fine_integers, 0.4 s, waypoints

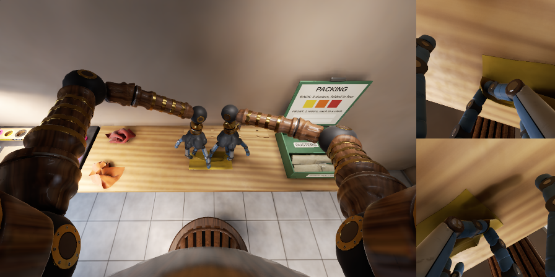R 532 -117 49, -31 -5 -95, -94 -16 31, 0, tips 0 -10 176, 115 0 177, 0 8 176, -115 0 177. L 538 92 49, -26 17 -95, 79 -53 -31, 0, tips 0 10 178, 116 0 177, 0 -7 177, -116 0 177. Base. Head 0 56. Camera 110 0 871, 55 0 -83, 0 -100 0
53192,-11749,4883,22072,-18540,-3004,0,0,-990,17644,11516,-3,17672,-13,841,17604,-11528,13,17676,53810,9235,4889,-25226,-13377,2202,0,0,972,17814,11583,-3,17720,-26,-739,17740,-11598,-5,17723,0,0,0,-11,9781

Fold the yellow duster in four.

54668,-11853,3419,21934,-18433,-3167,0,0,540,16660,11526,-3,17664,-28,-1443,15981,-11551,13,17649,55198,9277,3482,-25101,-13287,2197,0,0,-941,16573,11553,-3,17734,-17,1867,15832,-11560,-4,17740,5,0,1,-7,9779
